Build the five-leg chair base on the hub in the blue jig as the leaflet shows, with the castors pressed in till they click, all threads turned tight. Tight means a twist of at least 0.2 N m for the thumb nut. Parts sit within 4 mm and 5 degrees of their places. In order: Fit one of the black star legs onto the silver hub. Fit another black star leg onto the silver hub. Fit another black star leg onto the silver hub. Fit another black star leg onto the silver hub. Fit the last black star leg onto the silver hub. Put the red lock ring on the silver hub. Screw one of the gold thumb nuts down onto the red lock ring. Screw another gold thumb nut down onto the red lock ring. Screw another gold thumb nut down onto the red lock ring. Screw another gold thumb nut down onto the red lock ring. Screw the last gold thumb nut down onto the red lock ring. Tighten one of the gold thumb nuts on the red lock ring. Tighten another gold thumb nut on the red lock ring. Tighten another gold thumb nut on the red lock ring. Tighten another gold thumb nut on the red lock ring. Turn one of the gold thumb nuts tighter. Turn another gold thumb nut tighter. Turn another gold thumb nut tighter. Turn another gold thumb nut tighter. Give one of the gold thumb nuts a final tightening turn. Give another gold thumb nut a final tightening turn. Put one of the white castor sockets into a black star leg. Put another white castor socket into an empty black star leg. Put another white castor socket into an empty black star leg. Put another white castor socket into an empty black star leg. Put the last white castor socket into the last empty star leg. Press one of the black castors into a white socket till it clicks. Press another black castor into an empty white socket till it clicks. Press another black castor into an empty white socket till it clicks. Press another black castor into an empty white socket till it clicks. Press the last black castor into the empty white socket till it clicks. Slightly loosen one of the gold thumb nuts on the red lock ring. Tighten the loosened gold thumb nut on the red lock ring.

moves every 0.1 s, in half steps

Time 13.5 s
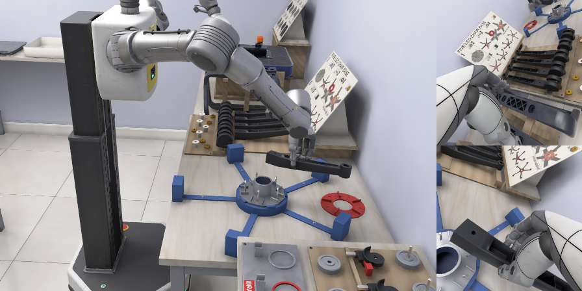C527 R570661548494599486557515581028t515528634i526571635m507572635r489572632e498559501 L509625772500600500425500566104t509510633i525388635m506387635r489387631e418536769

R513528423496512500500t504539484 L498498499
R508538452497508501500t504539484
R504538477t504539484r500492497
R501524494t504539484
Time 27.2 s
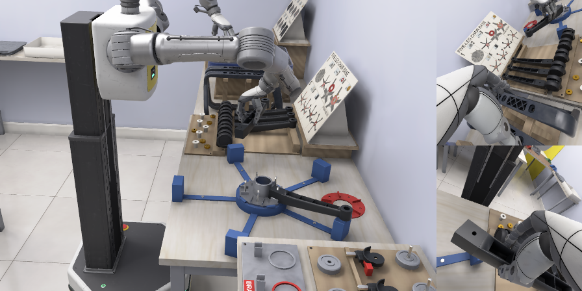C527 R536660624508600500408507539028t515528634i525571635m506572635r489571632e529570548 L510625772500600500425500566104t509510633i525388635m506387635r489387631e418536769

R464498396496420498500t505539484
R464498396497420496500t505540484
R466498397497422496500t505540484
R464498396499422497500t505540484
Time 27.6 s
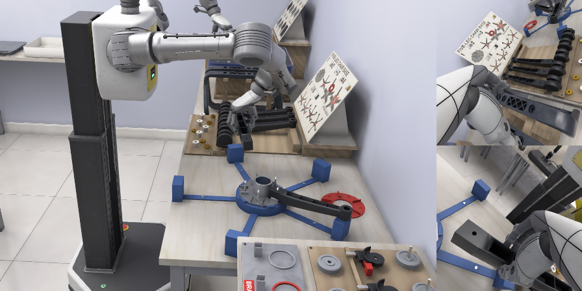C527 R529660603510599505402511482028t515528634i525571635m506572635r489571632e526566541 L510625772500600500425500566104t509510633i525388635m506387635r489387631e418536769

R464498396499420497500t505539484
R464500396499420497500t505539484
R466498397501420498500t505540484
R467498395501420498500t505540484e467470448
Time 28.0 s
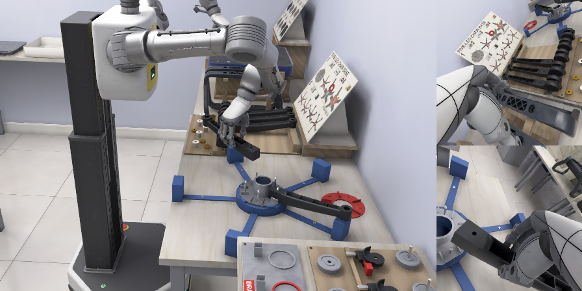C527 R523660584508599511425514436028t515528634i525571635m506572635r489571632e520560530 L510625772500600500425500566104t509510633i525388635m506387635r489387631e418536769

R466498397501420498500t505540484e461464447
R466498397503422499500t505539484e452468442
R466502399502424501500t505539484
R472518414502436501500t505539484
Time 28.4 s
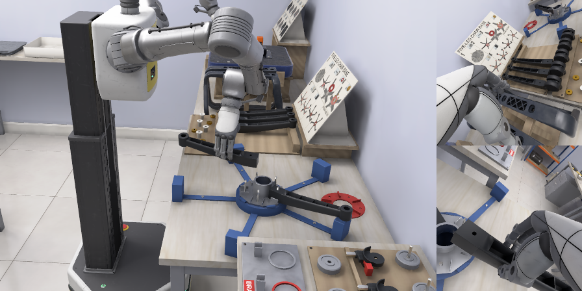C527 R515661560500598518478517404028t515528634i525571635m506572635r489571632e510553516 L509625772500600500425500566104t509510633i525388635m506387635r489387631e418537769

R478534436500452500500t505540484
R486540463500472500500t505540484
R494534485499488502500t505539484
R497518496497496501500t505539484r500492497
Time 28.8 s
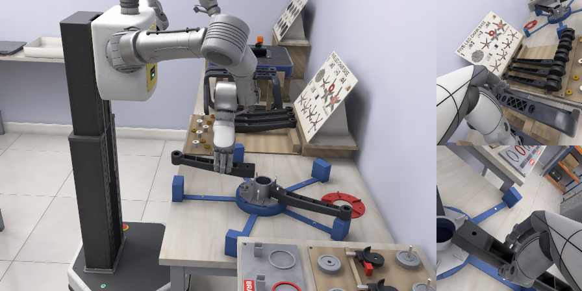C527 R513669554497598518496518402028t515528634i525571635m506572635r489571632e507557510 L510625772500600500425500566104t509510633i525388635m506387635r489387631e418537769

Rt505539484
R495498497t505540484
Rt505540484r500493498
Rt505540484
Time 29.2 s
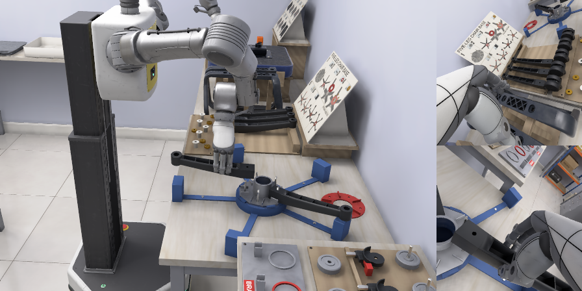C527 R513669553497598517496517402028t515528634i525571635m506571635r489571632e507557511 L509625772500600500425500566104t509510633i525388635m506387635r489387631e418537769

Rt505540484
Rt505540484
R498500499t505540484
Rt505540484
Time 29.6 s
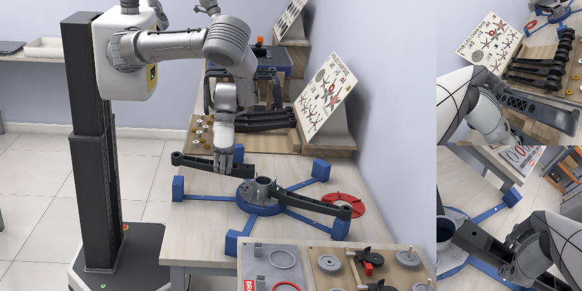C527 R513669554497599517496517402028t515528634i525571635m506572635r489571632e507557511 L510625772500600500425500566104t509510633i525388635m506387635r489387631e418537769

Rt505539484
R499498497t505539484
Rt505540484
R498502499502500501500t505540484
R496510498501500503500t505540484
R496514495501498503500t505539484
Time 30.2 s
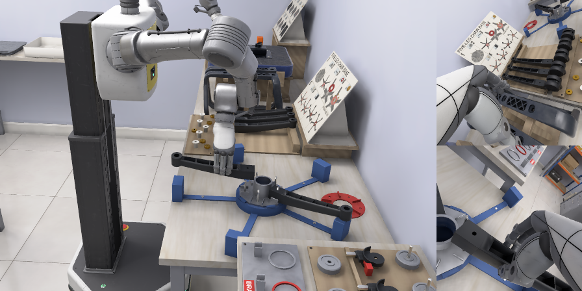C527 R513670553496598517495517402028t515528634i525571635m506572635r489571632e508558511 L509625772500600500425500566104t509510633i525388635m506387635r489387631e418537769

R496514495503498504500t505539484
R496512498t505540484
R498508499t505540484
R498504499t505540484
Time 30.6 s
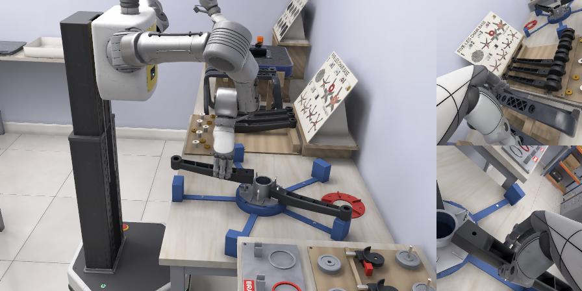C527 R513673553494598518496518402028t515528634i525571635m506572635r489571632e508560511 L510625772500600500425500566104t509510633i525388635m506387635r489387631e418537769

Rt505539484
R498500499t505539484
R497500501t505540484
R497502501t505540484
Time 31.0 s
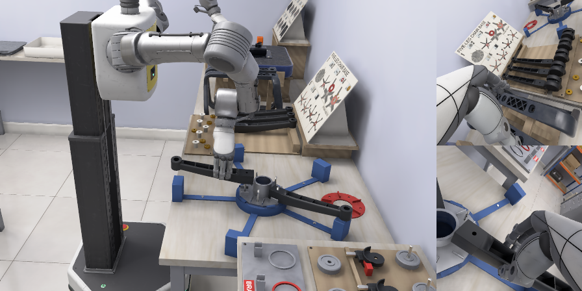C527 R513674554495598518496518402028t515528634i525571635m506572635r489571632e509561511 L510625772500600500425500566104t509510633i525388635m506387635r489387631e418537769

R499502502t505540484
R499500502495500502500t505540484e516498520
R498500504487500502500t505539484
R498500508481498501500t505540484
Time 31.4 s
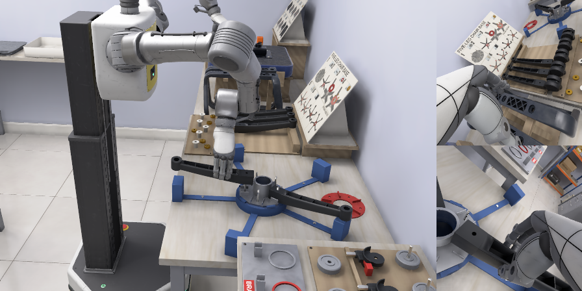C527 R513675554494599514496514401028t515528634i525571635m506571635r489571632e512561515 L509625772500600500425500566104t509510633i525388635m506387635r489387631e418536769

R497502510476500498500t505540484
R498500508480500498500t505540484
R498500504490500501500t505540484
R498498499497500501500t505540483m500487494
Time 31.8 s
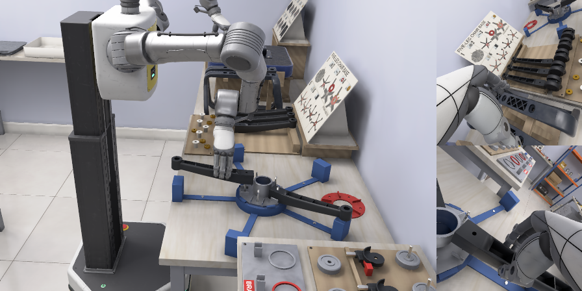C527 R513675555494600501496501400028t515528634i525571635m506572635r489571632e518564524 L510625772500600500425500566104t509510633i525388635m506387635r489387631e418536769

Rt505540483
R496498498t505540484
R498502499t505540484
R498506499t505540484
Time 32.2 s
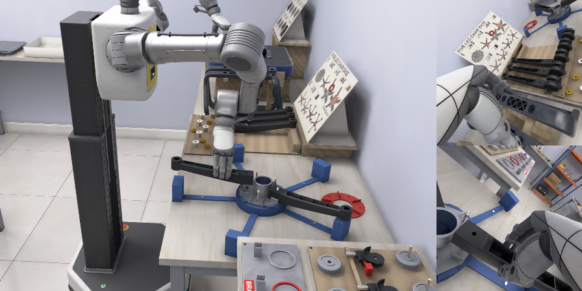C527 R513676555494600501496500400028t515527634i525571635m507571635r489571632e519564525 L509625772500600500425500566104t509510633i525388635m506387635r489387631e418536769

R496510498t506540484
R496512498499500497500t506540484
R496508498t506540484
Rt506540484
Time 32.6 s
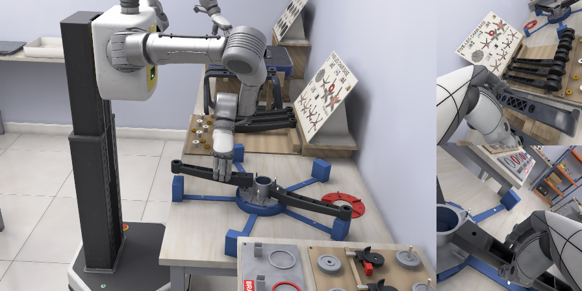C527 R513678555496600500497500400028t515527634i525571635m507571635r489571632e520566526 L510625772500600500425500566104t509510633i525388635m506387635r489387631e418536769

Rt506540484
Rt506540484
Rt506540484
R499502497t506540484
R499508497t506540484
R496514498t506540484
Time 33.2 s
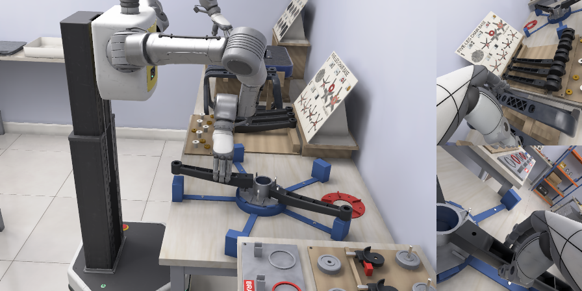C527 R513679555496600500497500400028t515527634i525571635m507571635r489571632e520567526 L510625772500600500425500566104t509510633i525388635m506387635r489387631e418536769

R496516498t506540484
R498516499t506540484
R498516499501500498500t506540484
R496516498t506540484
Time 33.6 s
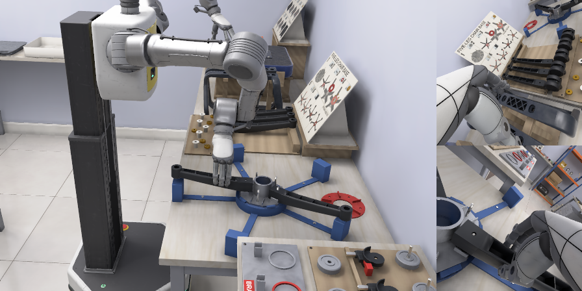C527 R512683555496600500496500400028t515527634i525571635m507571635r489571632e521571526 L510625772500600500425500566104t509510633i525388635m506387635r489387631e418536769

R496516498t506540484
R498512499t506540484
Rt506540484
Rt506540484
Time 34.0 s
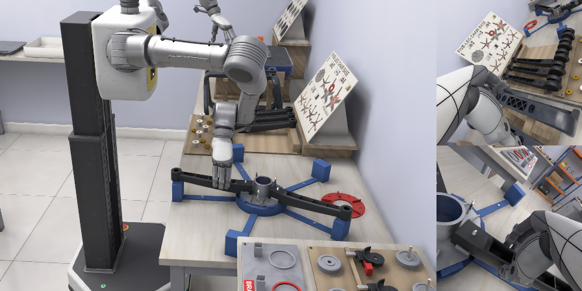C527 R512685555496600500497500400028t515527634i525571635m507571635r489571632e521573527 L509625772500600500425500566104t509510633i525388635m506387635r489387631e418536769

Rt506540484
Rt506540484
Rt503521494i498489497m500493498r500496499
Rt500501500i500499500m500499500r500499500
Rt500499500i500501500m500501500r500501500
R498498499r500501500
Rt500500499i500501500m500501500r500501500
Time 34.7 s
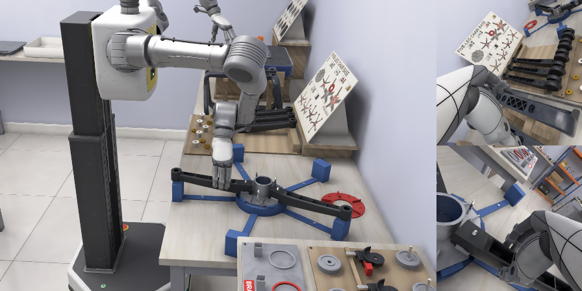C527 R512685555496600501496500400032t514525634i525573636m507573635r489573632e521573527 L510625772500600500425500566104t509510633i525388635m506387635r489387631e418536769

Ri500501500m500501500r500501500
R496486498t499496500i500505500m500505500r500505500
R496466498i500506500m500506500r500507499
R499442502501504498500i500504500m500504500r500505499
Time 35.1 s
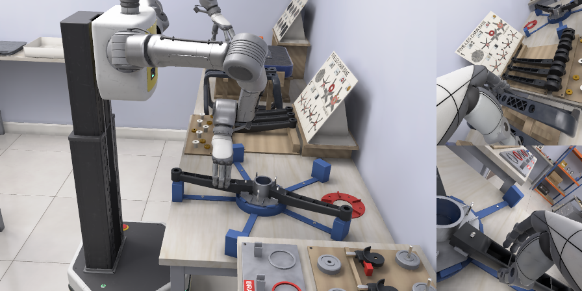C527 R512682555496600501496500400039t514522634i525577636m507577635r489577632e520570526 L510625772500600500425500566104t509510633i525388635m506387635r489387631e418536769

R502422508501508498500t500501500e484438491
R508422527500520500500e492444507
R516438559500540500500i499500500
R524462581500556500500
